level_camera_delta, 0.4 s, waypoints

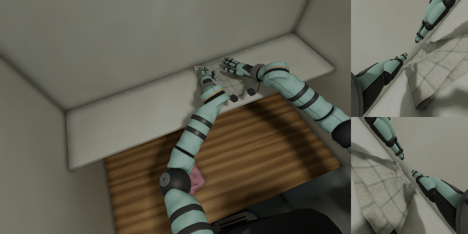R 187 629 560, -18 94 29, -51 -34 79, 24, tips 46 87 62, 23 120 82, 3 128 86. L 61 629 513, -5 94 33, 14 33 -93, 24, tips 47 -87 62, 23 -120 81, 4 -127 88. Base. Camera 1003, -9 85 52, 99 11 0

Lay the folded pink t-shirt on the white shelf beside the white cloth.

R510493405499499499501t501500500i500499500m500500500 L509494404499499499501t500500500i500500500m500498498 B500500500
